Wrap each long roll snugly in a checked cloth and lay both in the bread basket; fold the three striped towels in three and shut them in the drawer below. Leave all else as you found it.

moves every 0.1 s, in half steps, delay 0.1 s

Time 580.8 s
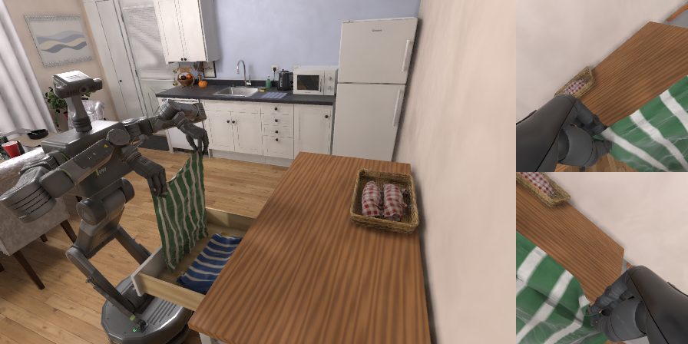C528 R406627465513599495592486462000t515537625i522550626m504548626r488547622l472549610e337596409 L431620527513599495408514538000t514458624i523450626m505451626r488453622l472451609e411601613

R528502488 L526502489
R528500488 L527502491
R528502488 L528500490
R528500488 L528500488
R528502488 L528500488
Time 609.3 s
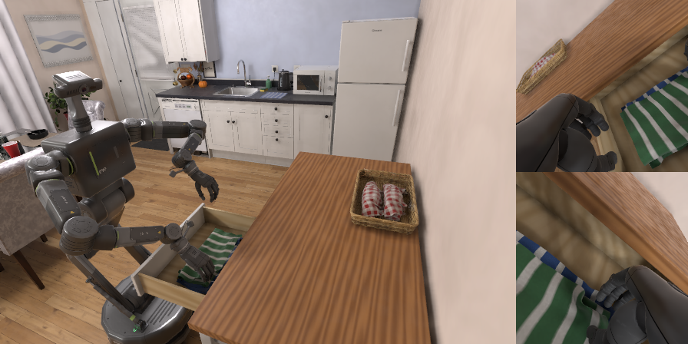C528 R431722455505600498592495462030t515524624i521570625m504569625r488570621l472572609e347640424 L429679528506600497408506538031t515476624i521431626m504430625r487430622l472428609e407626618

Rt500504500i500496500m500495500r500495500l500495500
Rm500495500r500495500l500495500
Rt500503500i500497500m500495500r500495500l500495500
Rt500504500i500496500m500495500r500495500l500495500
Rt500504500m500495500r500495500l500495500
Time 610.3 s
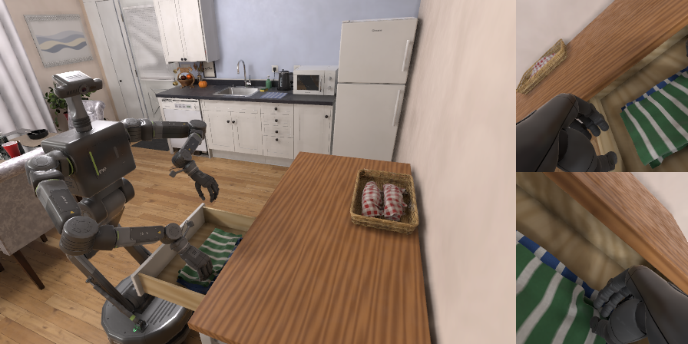C528 R431722455505600498592495462006t515535624i521559625m504554625r488555622l472556609e347640424 L429679528506600497408506538031t515476624i521431626m504430625r487430622l472428609e407626618

Rt500504500i500496500m500495500r500495500l500495500
Rt500504500i500496500m500494500r500495500l501494500
Rt500504500i500496500r500495500
Rt500505500i500496500
Rt500505500i500495500
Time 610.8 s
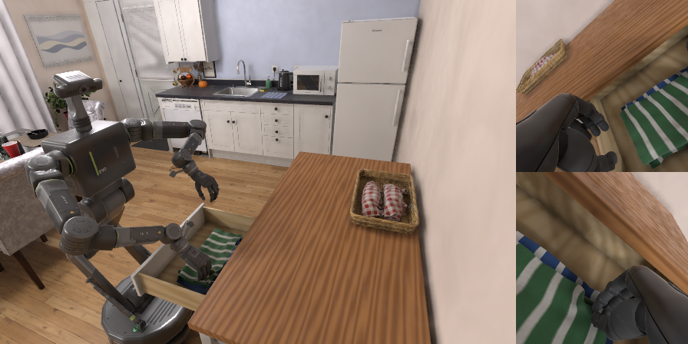C528 R431722455505600498592495462000t515540625i521554625m504547626r488547622l473549609e347640424 L429679528506600497408506538031t515476624i521431626m504430625r487430622l472428609e407626618

Rt500506500i500495500
Ri500494499
Rt500504498i500497499
Rt500511496i499493497m501497498
Rt501516495i499491497m501496498
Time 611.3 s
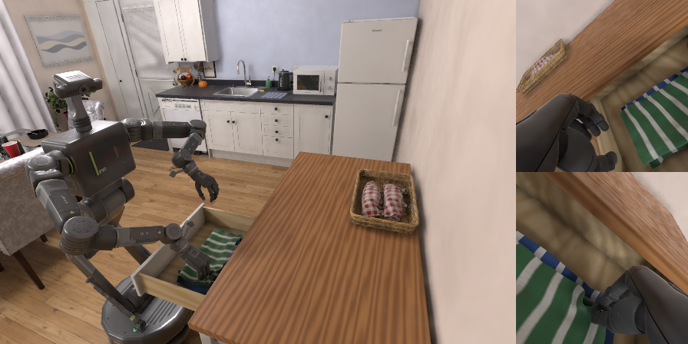C528 R431722455505600498592495462000t515541625i521550625m504547626r488547622l473549609e347640424 L429679528506600497408506538031t515476624i521431626m504430625r487430622l472428609e407626618

Rt501517495
Rm500496498
hold
R496498502
hold
R496498500
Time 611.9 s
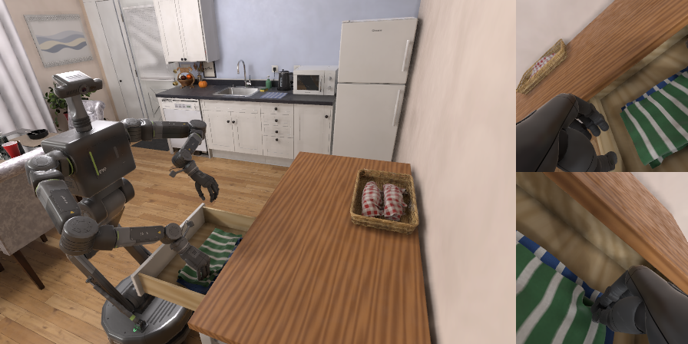C528 R431722455505600498592495462000t514543625i522551626m503547626r488547622l473549609e347640424 L429679528506600497408506538031t515476624i521431626m504430625r487430622l472428609e407626618

hold
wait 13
R498494501
R499488498
R501484497
R501482497
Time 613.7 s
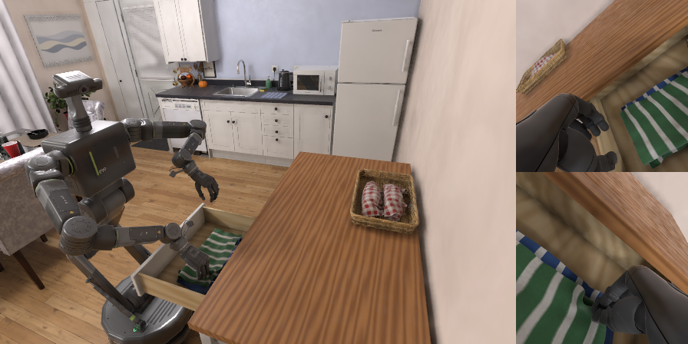C528 R431721455505600498592495462000t514543625i522551626m503547626r488547622l473549609e347639423 L429679528506600497408506538031t515476624i521431626m504430625r487430622l472428609e407626618

R503484497
R505484496
R507486495
R508486494t501500499i499499499m501503499r500504500l500504500
R507490495
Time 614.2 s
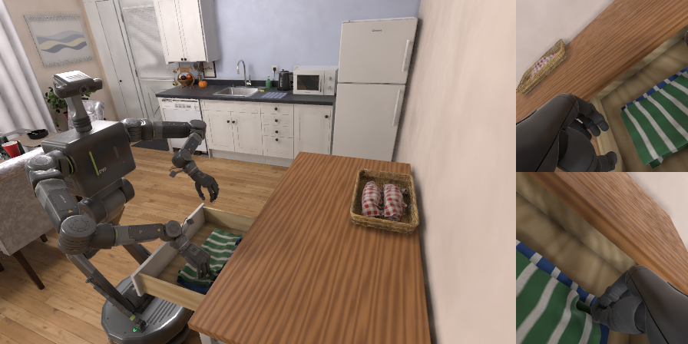C528 R432717454505600498592495462000t514543625i522551626m503547626r488547622l473549609e347637423 L429679528506600497408506538031t515476624i521431626m504430625r487430622l472428609e407626618

R506492498
Rt500504499i500497499
Rt501506498i500496499m500499500
hold
Rt501504499
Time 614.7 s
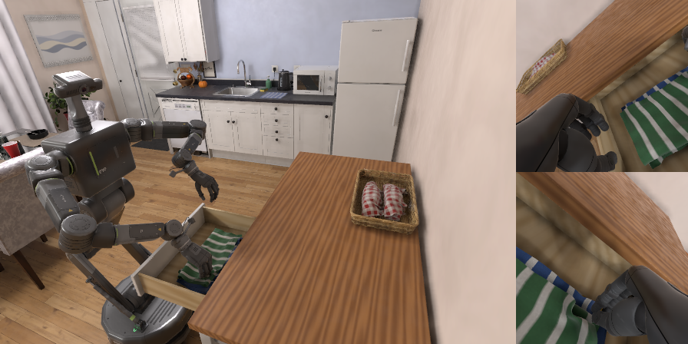C528 R433716453505600498592495462000t515542625i521552626m504550625r488551622l473553609e348637423 L429679528506600497408506538031t515476624i521431626m504430625r487430622l472428609e407626618

hold
Rt500504499
Rt500504499i500497499
hold
Rt500503498i500498499
hold
Ri499497499
Rt501505499
Rt501506499i499496499
R492484501499500498500
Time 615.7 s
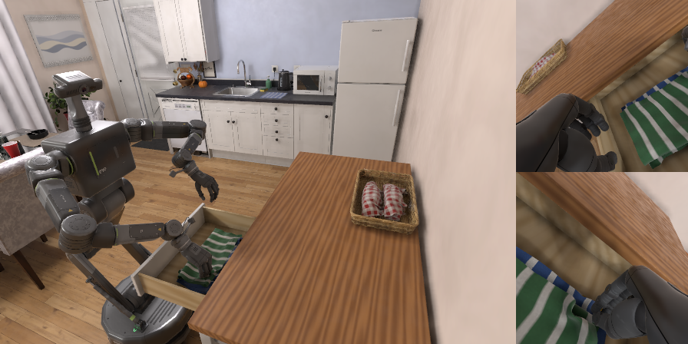C528 R433716453505600498592495462000t515542624i521552626m504550625r488551622l473553609e348637423 L429679528506600497408506538031t515476624i521431626m504430625r487430622l472428609e407626618

R480466504498500494500t500504499i500497499e490482481
R468448507497500493500t500503499e481474471
R456438510496500491500e472474464
R446440512495500489500e465480465
R440448513495500487500e464486467
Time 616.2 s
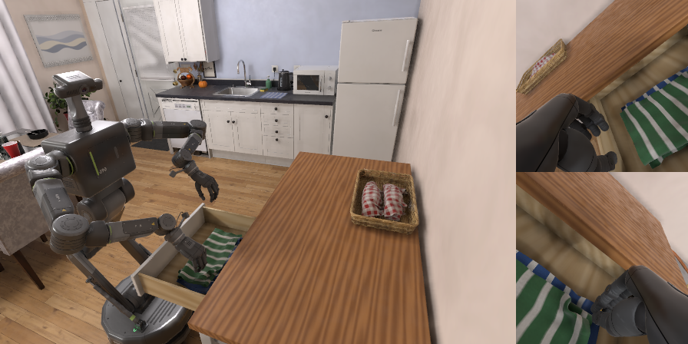C528 R427706455510599496592489462000t515542625i521552626m504550625r488551622l473553609e342632416 L429679528506600497408506538031t515476624i521431626m504430625r487430622l472428609e407626618

R434458513495500487500
R427464512494500485500
R420468512493500483500
R418472511493500483500e455504476
R414476513493500483500e456506479
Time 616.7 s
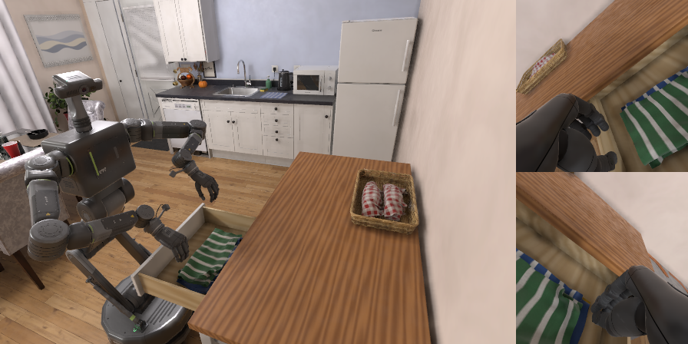C528 R410696457524597490589474463000t515542625i521552626m504550625r488551622l473553609e331632409 L429679528506600497408506538031t515476624i521431626m504430625r487430622l472428609e407626618

R415482515493500483500e458512483
R414490517493500483500e459524489
R415496519493500483500e463528494
R415500521492500482500e467534499
R414504522492500482500e469538504
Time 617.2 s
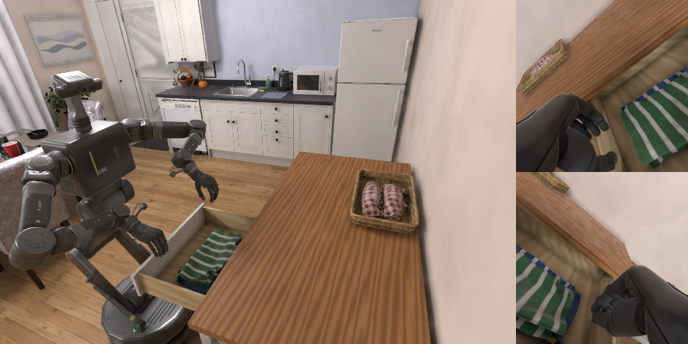C528 R389693461538591484584459465000t515542625i521552626m504550625r488551622l473553609e321638406 L428679528506600497408506538031t515476624i521431626m504430625r487430622l472428609e407626618

R414506524492500482500e471542508
R417506525492500482500e466548512
R424508526492500482500e453560518
R429514526493500483500e440566521
R434532524493500483500e431568527
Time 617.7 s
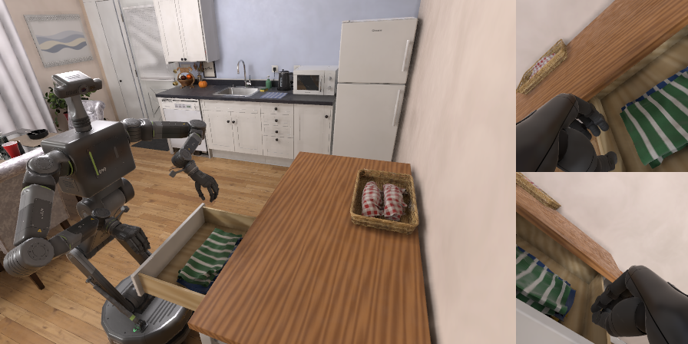C528 R370694467552583479577444468000t515542625i521552626m504550625r488551622l473553609e311651410 L428679528506600497408507538031t515476624i521431626m504430625r487430622l472428609e407626618

R440554521493500483500e431564532
R457570516493500483500e436558534
R478576509495500487500e447546534
R493576503496500491500e465536530
R500570500497500493500
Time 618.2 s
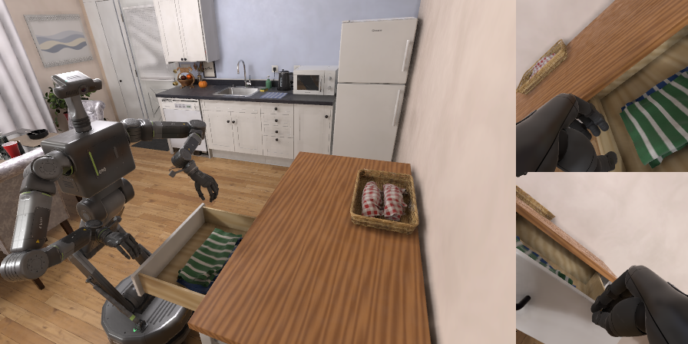C528 R359709470562574474569433471000t515542625i521552626m504550625r488551622l473553609e297664418 L428679528506600497408507538031t515476624i521431626m504430625r487430622l472428609e407626618

R506558498497500493500
R509544496498500494500
R509528496498500496500
hold
hold
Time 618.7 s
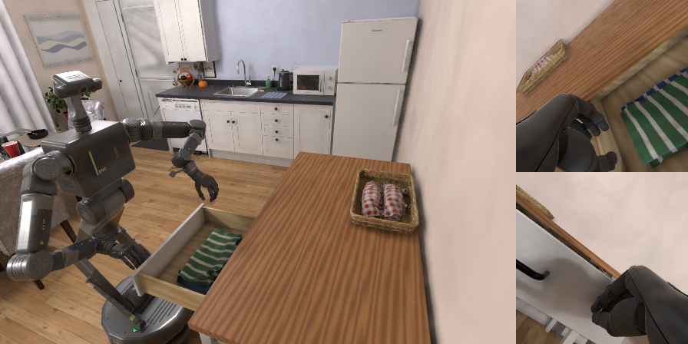C528 R361721470565571473565429473000t515542625i521552626m504550625r488551622l473553609e297668422 L428679528506600497408507538031t515476624i521431626m504430625r487430622l472428609e407626618

hold
hold
hold
hold
hold
hold
Ri500498499
hold
hold
Ri499497499
hold
hold
Ri500497499
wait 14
Rt501504499i499496499
hold
R502500499
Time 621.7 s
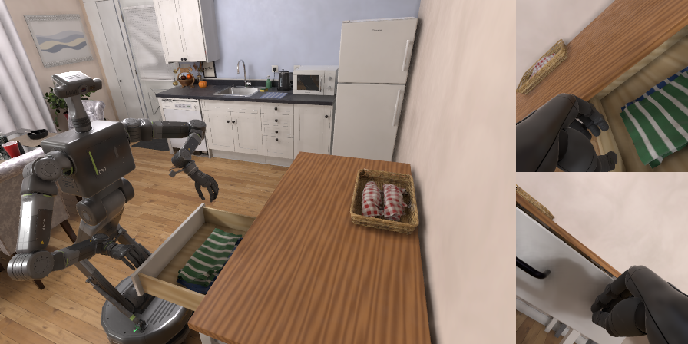C528 R361721470565571473565429473000t515542625i521552626m504550625r488551622l473553609e297668422 L428679528506600497408507538031t515476624i521431626m504430625r487430622l472428609e407626618

R509504496498500496500t500503499i500497499
R518510492497500493500i500498499
R528512488496500491500
R535512485495500489500
R539510484496500491500i500497499e524504505
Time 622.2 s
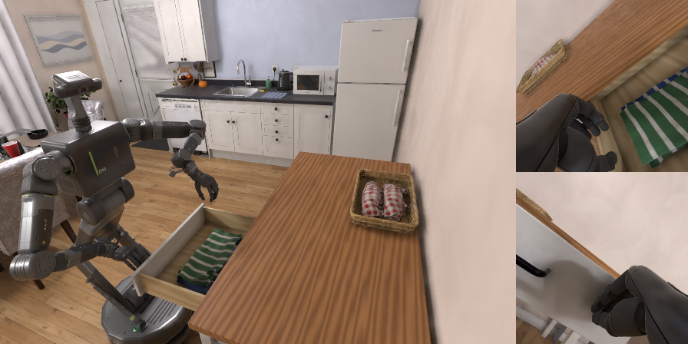C528 R365723468569567471562426474000t515542625i521552626m504550625r488551622l473553609e299669423 L428679528506600497408507538031t515476624i521431626m504430625r487430622l472428609e407626618

R540508483496500491500t500504498
R545504483497500493500
R553504477497500493500
R557504476
R559504475498500496500
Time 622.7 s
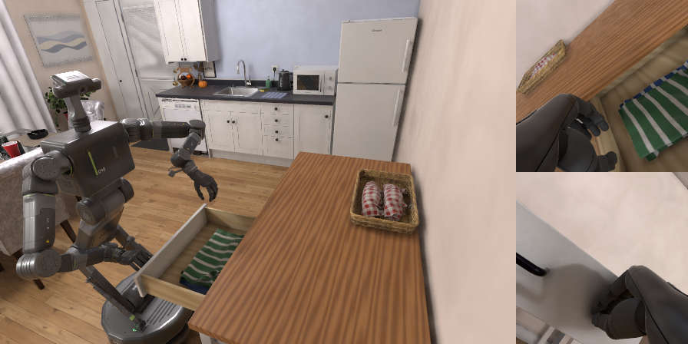C528 R373724465573561470556421477000t514540625i521549625m504547624r488551622l473553609e303669424 L428679528506600497408507538031t515476624i521431626m504430625r487430622l472428609e407626618

R557504476
R555504476e528494499
R555504476500500500500i500501500e530492498
R557502476
R555502476500500500500
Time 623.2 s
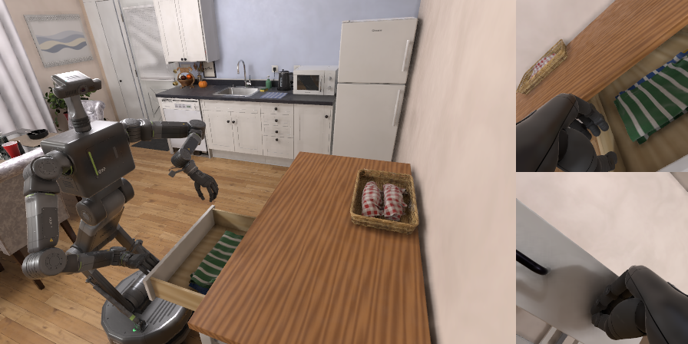C528 R384724460575559469554419477000t514540625i521549624m504547624r488551622l473553609e309668424 L428679528506600497408507538031t515476624i521431626m504430625r487430622l472428609e407626618

R555502476t500506498
R555502476499500498500i500501501
R555502476t500505498
R555502476i501502501
R555502476500500500500
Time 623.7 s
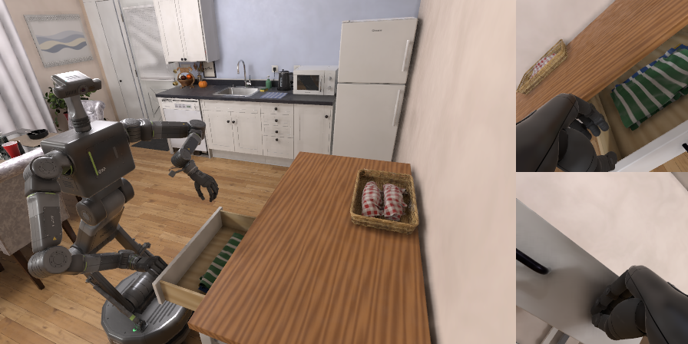C528 R395724456575558469553418478000t514540624i521548625m504547624r488551622l473553609e313668425 L428679528506600497408507538031t515476624i521431626m504430625r487430622l472428609e407626618

R555502476e530492505
R555502476t500505498m499503501e532492504
R555502476500500500500i501503501
R555502476i501504501
R555500476
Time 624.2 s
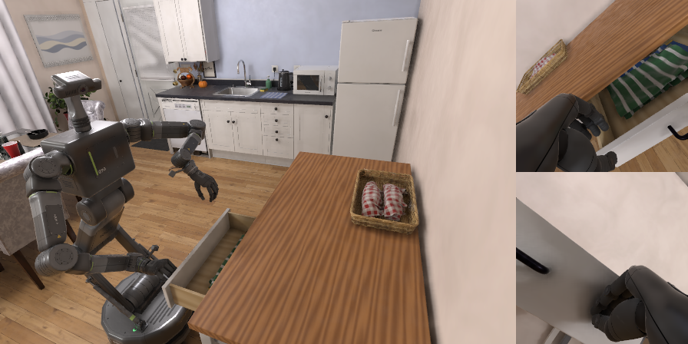C528 R406725452576557469553418478000t514539624i522547624m504546623r488551622l473553609e319667426 L428679528506600497408507538031t515476624i521431626m504430625r487430622l472428609e407626618

R557500476500500500500
R556500474
R554500475
R555500476t500504498
R555500476e533492512
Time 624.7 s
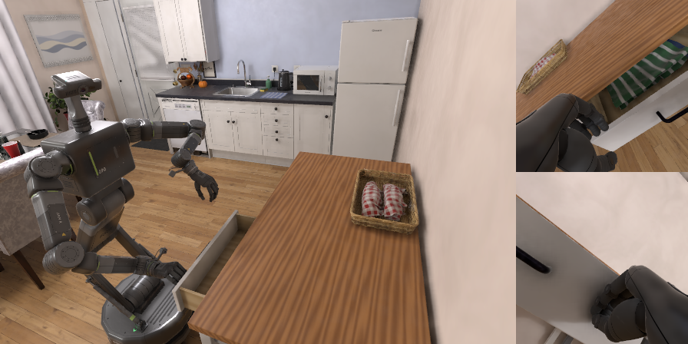C528 R417725447576557468553418479000t514540624i522548624m504546623r488551622l473553609e324667428 L428679528506600497408507538031t515476624i521431626m504430625r487430622l472428609e407626618

R553500477
R553500477
R554500475
R555500476
R555500476i501505502
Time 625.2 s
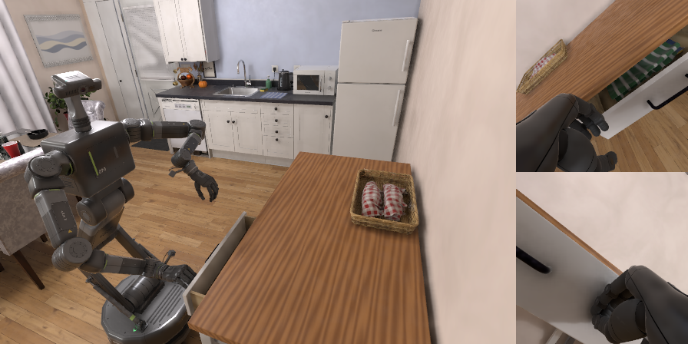C528 R427725443576557468553418478000t514539623i522548624m504546623r488551622l473553609e330666431 L428679528506600497408507538031t515476624i521431626m504430625r487430622l472428609e407626618

R553502477
R553502477
R552500478
R550500479
R546500480t499504499
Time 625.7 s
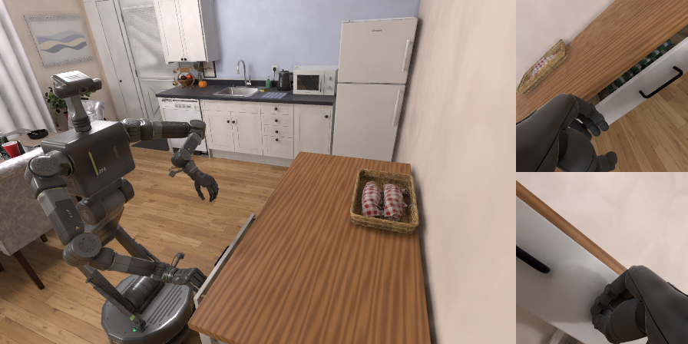C528 R438725438576557468553418478000t514539623i522548624m504546623r488551622l473553609e336665437 L428679528506600497408507538031t515476624i521431626m504430625r487430622l472428609e407626618

R540500483
R531500487
R519500490
R512500493
hold
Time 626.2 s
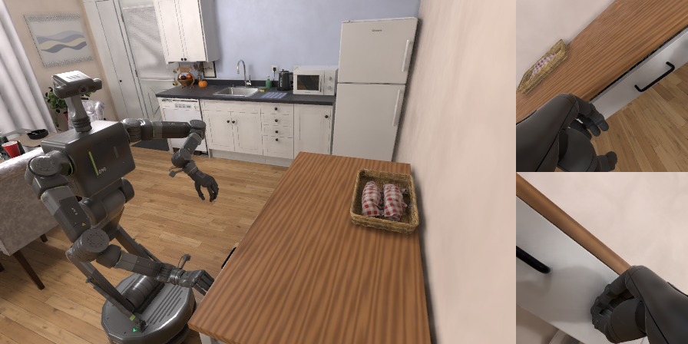C528 R444725436576557468553418478000t514539624i522548624m504547623r488551622l473553609e340665440 L428679528506600497408507538031t515476624i521431626m504430625r487430622l472428609e407626618

hold
R515500494
R518500492
R524500490
R526500489
R528500488
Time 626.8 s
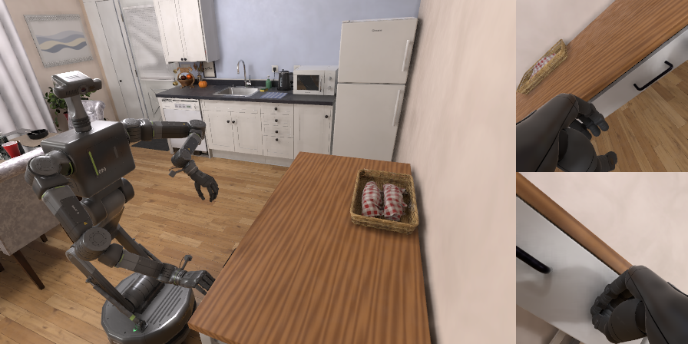C528 R447725435576557468553418478000t514539624i522548624m504547623r488551622l473553609e342665442 L428679528506600497408507538031t515476624i521431626m504430625r487430622l472428609e407626618

R528500488
R526500489
R524500490
R520500491
R517500493
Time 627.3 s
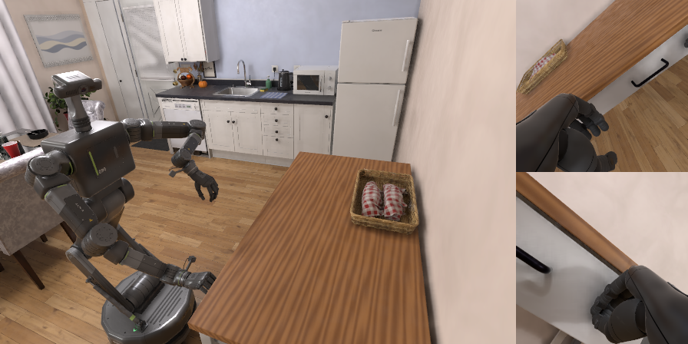C528 R451725433576557468553418478000t514539624i522548624m504547623r488551622l473553609e345665447 L428679528506600497408507538031t515476624i521431626m504430625r487430622l472428609e407626618

R513500495
hold
hold
hold
R510500493
R514500492
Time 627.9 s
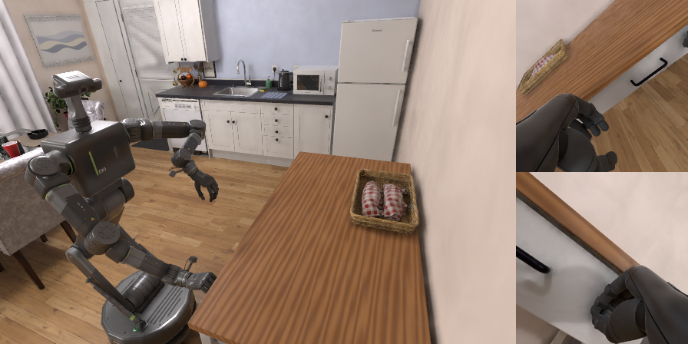C528 R452725433576557468553418478000t514539624i522548624m504547623r488551622l473553609e346665449 L428679528506600497408507538031t515476624i521431626m504430625r487430622l472428609e407626618

R517500493
R518500490
Rt500504498m500504502
R516502491i502507502 L505502496
hold
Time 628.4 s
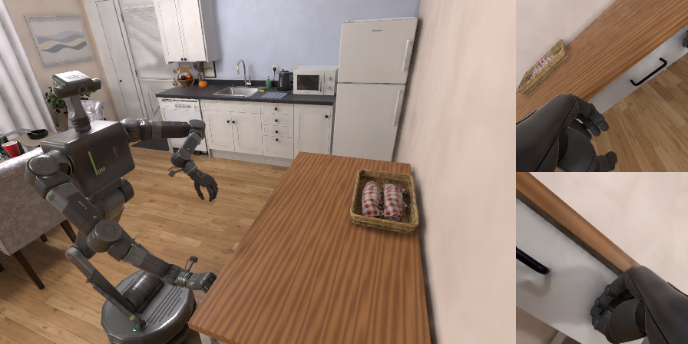C528 R452724433576556468552417478000t514538624i522546623m504544622r488550621l473553609e347665452 L428679528506600497408507538031t515476624i521431626m504430625r487430622l472428609e407626618

hold
Rt499504498m499506503
R510502493
R501502497
R490502502t500504499
R479500507m499506503
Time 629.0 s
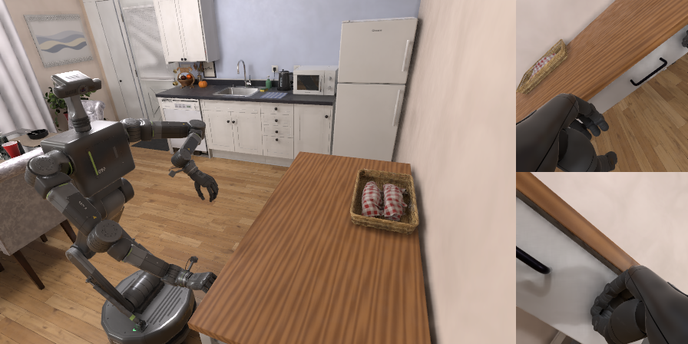C528 R452725433576557468553418478000t514538623i522548623m504546623r488550622l473553609e346665448 L428679528506600497408507538031t515476624i521431626m504430625r487430622l472428609e407626618

R469496513e477492451
R461492516501498502500t500506498i499498500m501500500e474490450 Le502494499
R459488515502498504500t501516494i498491497m501496498
R462488514503500503500t502524488i497486493m501493496
R464490513502500504500t502519491i498489495m500494497
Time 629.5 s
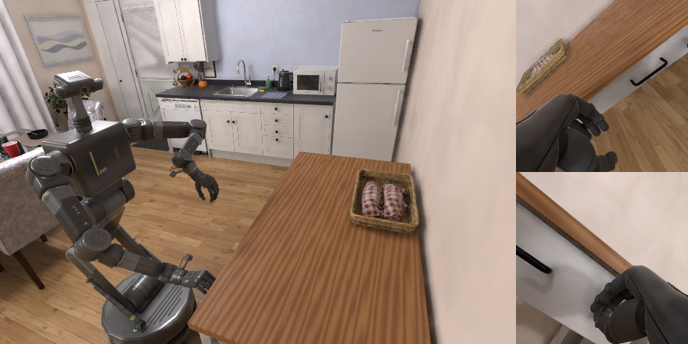C528 R444724436575559469554419478000t514545621i523551625m504550625r488551622l473553609e339663437 L428679528506600497408507538031t515476624i521431626m504430625r487430622l472428609e407625618

R469490513502500504500t501508496i499495498m500496498
R473488509502500504500t500499501i499500501m500499500
R480488509502500504500t500495502i499502501m501500500
R484492504
hold
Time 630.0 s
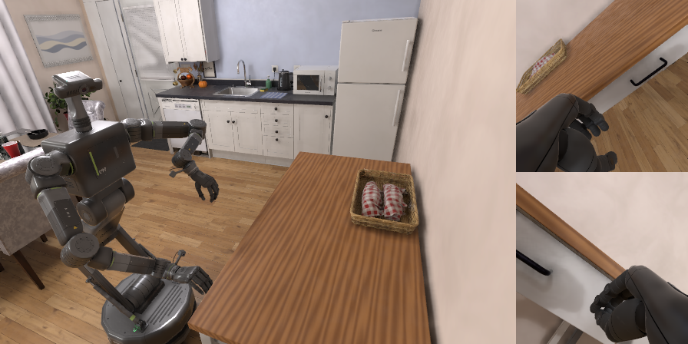C528 R438722439573561470557421477000t514545621i523552626m504551625r488551622l473553609e334662431 L428679528506600497408506538031t515476624i521431626m504430625r487430622l472428609e407625618

Ri500499500
hold
hold
R491492504501500502500t499493502i501503501m500504501r499505502l498504501 L498496501499500498500t500505500i500495500m500495500r500494499l500494500
R482486508502500506500t498473505i501523504m499520504r498522505l496521503 Lt500511500i500489500m500489500r500489499l501489500
R472480512503500507500t498449502i501546501m499547502r499544503l497543497 L496496500500500496500t500516500i500484500m500485500r500484500l501484500
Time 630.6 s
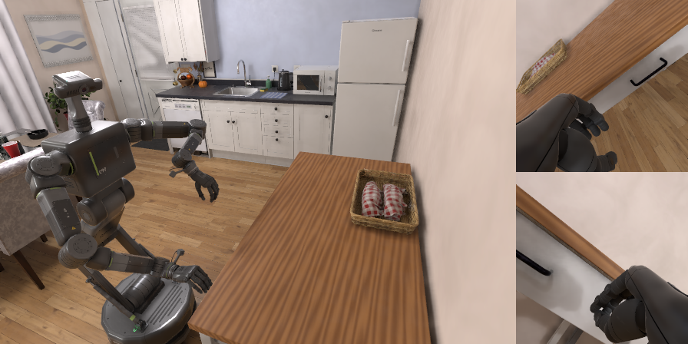C528 R436721439572562470558422476000t513540623i524554627m504553626r487554623l472555610e333662429 L429679528506600497408507538035t515478624i521428626m504428625r487427622l472425609e407625618

R469478513504500509500t501452499i500544498m500548499r499545499l501544492 Lt500518500i500483500m500483500r500484500l500484498
R467476514504500509500t502466495i498533494r502530496l504527492 L497496499498500496500t500518500i500483500m500483500r500483500l500485496
R467476514504500509500i497515496m501515497r502514496l503512494e482480468 Lt500518500i500486500m500482500r500483500l500487495
R470474515504500509500t501495499r501507497 L498496501498500496500t500515499i500486499m500485500r500487500l500489495
R470474515505500511500m500502499 Li500491498r500492500
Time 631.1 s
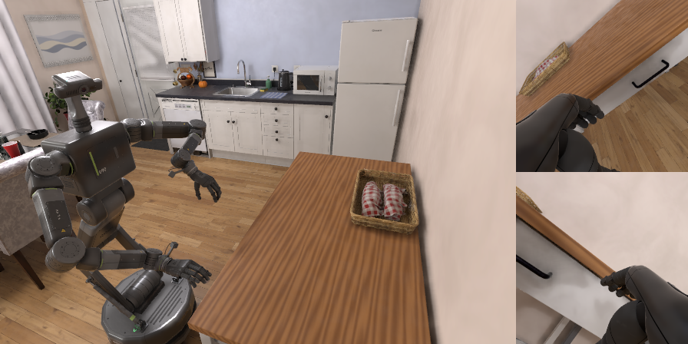C528 R429716443567569472564427474096t514486622i522605624m504605626r488603623l472603603e328658421 L429679527509600496408510538090t515506625i521402626m504400626r487401622l472400605e407626618

R469472513505500511500 L496496502498500496500t500504499r500495500
R469472513505500511500t501501501r500501500 Li500498499
R471472513504500509500 L496496502498500496500
R473472514506500508500i500499500
R472472512505500511500t500501500 L498496501498500496500
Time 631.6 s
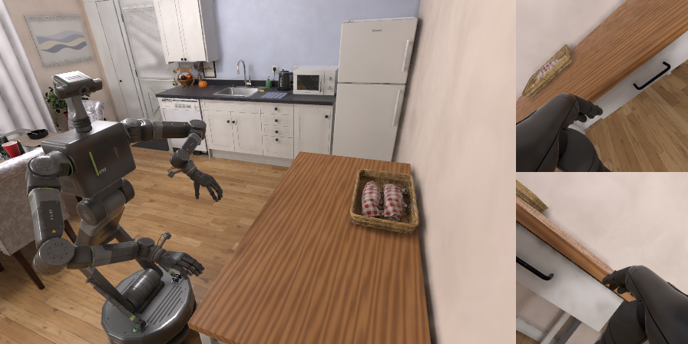C528 R421710446560576475570435471096t515487623i521607624m504606625r487607621l472604602e323654416 L428678528512599495408513538096t515512623i521398626m504394626r487394622l472396602e406626619

R473470514505500511500 L498496501498500496500
R472470512504500509500e492476482 L497496499498500496500
R474468511504500509500 L498496501498500496500
R475468513504500509500 L498496501498500496500
R477468512505500511500 L498498501498500496500
